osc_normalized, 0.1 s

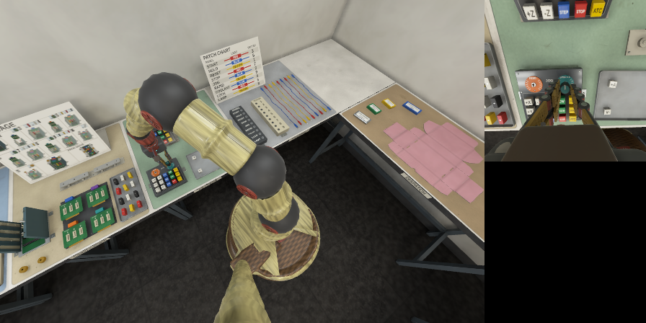R 596 219 78, 0 0 -100, -12 -99 0, 22. Camera 28 155 885, 35 -28 -89, -62 -79 0

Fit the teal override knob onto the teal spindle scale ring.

[0.005, -0.001, -0.022, 0.000, 0.000, 0.000, 0.75]
